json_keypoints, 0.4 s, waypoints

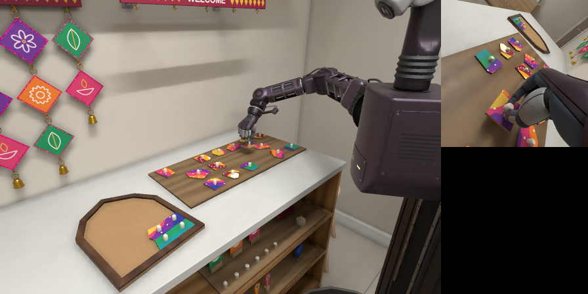R 439 -408 823, 2 4 -100, 47 88 4, 3, tips 12 27 104, 14 49 105, 5 37 60, -8 34 54, -18 33 49. Base. Camera 294 614 1255, 23 -88 -40, -97 -24 -3
{"arm": {"points": [435.8, -411.8, 942.4, 433.2, -417.8, 822.1, 444.0, -397.4, 823.0], "thumb": [12.4, 27.2, 104.4], "index": [13.6, 48.9, 105.4], "middle": [5.0, 37.0, 60.3], "ring": [-8.0, 33.5, 54.1], "little": [-18.3, 32.9, 48.8]}, "base": [0.0, 0.0, 0.000]}

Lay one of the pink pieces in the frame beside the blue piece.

{"arm": {"points": [494.2, -263.3, 942.4, 489.0, -267.7, 822.2, 505.2, -255.8, 822.8], "thumb": [13.4, 31.2, 104.4], "index": [14.1, 45.8, 104.5], "middle": [4.9, 36.9, 60.1], "ring": [-8.0, 34.1, 53.5], "little": [-18.1, 32.9, 48.7]}, "base": [0.1, 0.1, 0.000]}
